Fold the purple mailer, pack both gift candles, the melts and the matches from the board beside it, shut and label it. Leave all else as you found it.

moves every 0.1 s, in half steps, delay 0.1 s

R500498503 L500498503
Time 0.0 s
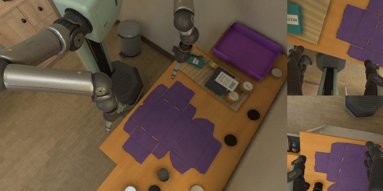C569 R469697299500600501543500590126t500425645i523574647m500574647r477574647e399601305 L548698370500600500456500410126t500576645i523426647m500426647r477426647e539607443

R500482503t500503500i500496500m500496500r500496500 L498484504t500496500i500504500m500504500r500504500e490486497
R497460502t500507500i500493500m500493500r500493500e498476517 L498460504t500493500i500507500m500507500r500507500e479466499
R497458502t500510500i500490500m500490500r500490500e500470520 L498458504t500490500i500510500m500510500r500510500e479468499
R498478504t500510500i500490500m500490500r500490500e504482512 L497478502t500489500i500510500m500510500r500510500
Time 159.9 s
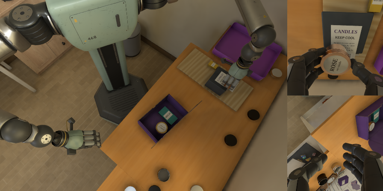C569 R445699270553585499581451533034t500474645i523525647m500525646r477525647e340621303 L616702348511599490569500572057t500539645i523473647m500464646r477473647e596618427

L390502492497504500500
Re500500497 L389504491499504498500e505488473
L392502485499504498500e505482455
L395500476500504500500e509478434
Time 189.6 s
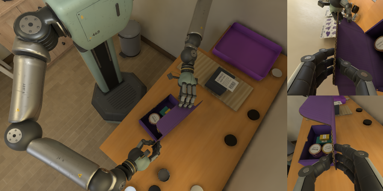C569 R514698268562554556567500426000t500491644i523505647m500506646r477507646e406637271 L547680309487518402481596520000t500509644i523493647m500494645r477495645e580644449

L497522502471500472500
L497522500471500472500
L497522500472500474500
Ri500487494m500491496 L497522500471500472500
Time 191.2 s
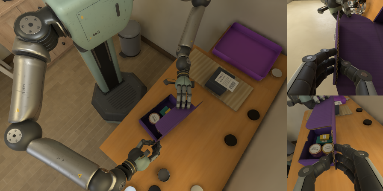C569 R513698268562554556567500426000t500491644i523506647m500506646r477507646e406637271 L547685309489495401504600495000t500510644i523495646m500494645r477494646e575657446

L499484498530502525500
L499488498523502520500
L497494500512500509500
L498498501504500502500
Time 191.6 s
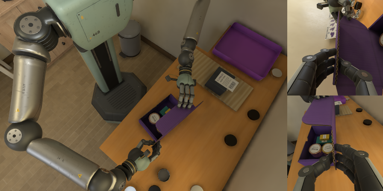C569 R513698268562554557567500426000t500491644i523506647m500506646r477507646e406637271 L547682309488511401489599512000t500510644i523496646m500494645r477494646e579648448

hold
L497500500
Lt500484492i500513494m500507497r500508497
L499496498508502507500t500494497i500505498m500503499r500503499
L502492496518502514500t500501500i500499500m500499500r500499500
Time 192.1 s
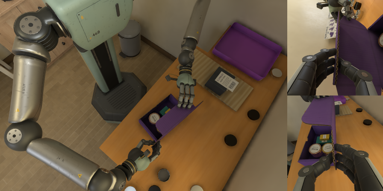C569 R513698268562554556567500426000t500491644i523505647m500506646r477507646e406637271 L547682309488512401488598513000t500510644i523496646m500494645r477494646e579648448

L503488495523502520500
L503488495523502520500i500499500m500499500
L505488496523504520500t500501500i500499500m500499500r500499500
L506488495523504520500t500503500i500498500m500498500r500498500
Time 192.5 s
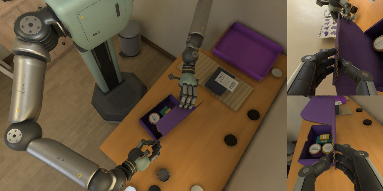C569 R513698268562554557567500426000t500491644i523506647m500506646r477506646e406637271 L547680308484524404476593527001t500511644i523494647m500493646r477492646e581642448

L506488495525502519500t500507500i500492500m500493500r500493500
L507486499525502519500t500511500i500486499m500489500r500490500
L525488516523506523500t500512501i500485500m500487501r500488501
L546494535520508525500m500489501r500490501
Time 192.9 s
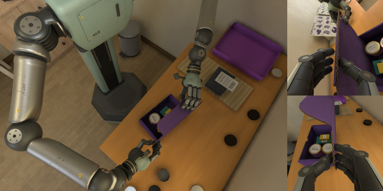C569 R514698268562554557567500426000t500491644i523505647m500506646r477507646e406637271 L549679307478538410464582544012t500517644i523487647m500487646r477486646e582637446

L555498544521508527500t500505500e502468519
L555500541521508527500e502476509
L551504529521506527500e502486499
L546510523523504526500
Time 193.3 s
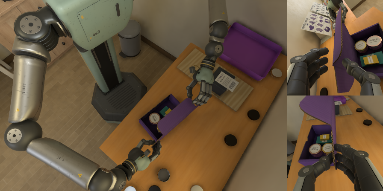C569 R514698268562554556567500426000t500491644i523505647m500506646r477507646e406637271 L559678315464546418452566558031t500525645i523477647m500477647r477477647e583631450

L542512515524504524500
L541512511524504524500
L539516508527502525500
L538516506527502525500
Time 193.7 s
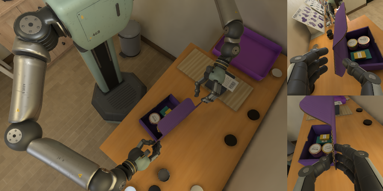C569 R514698268562554557567500426000t500491644i523505647m500506646r477507646e406637271 L569681319452551428443544569031t500525645i523476647m500476647r477477647e584629446

L532520503526502523500
L523522497524500521500
L504532489523500520500
L484538480521500517500
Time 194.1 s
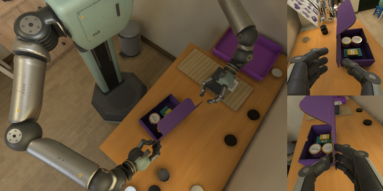C569 R514698268562554556567500426000t500491644i523505647m500506646r477507646e406637271 L576686319442554439438519576031t500525645i523476647m500476647r477476647e585629434

L469540473517500515500
L465538472513500510500
L476524483509500505500
L489508496
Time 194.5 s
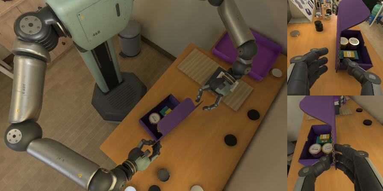C569 R514698268562554557567500426000t500491644i523505647m500506646r477507646e406637271 L571695314436554446437502577031t500525645i523476647m500476647r477476647e584632422

hold
hold
Ri500486493r500489495
hold
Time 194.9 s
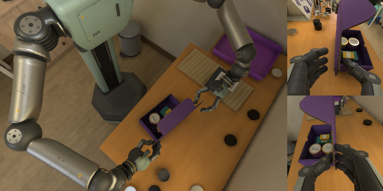C569 R514698268562554557567500426000t500491644i523505647m500506646r477507646e406637271 L570696313435555447437499577031t500525645i523476647m500476647r477476647e583633420

hold
L497496502
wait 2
L498498501
hold
Lt500497500i500504500m500503500r500504500
Lt500495500i500505500m500505500r500506500
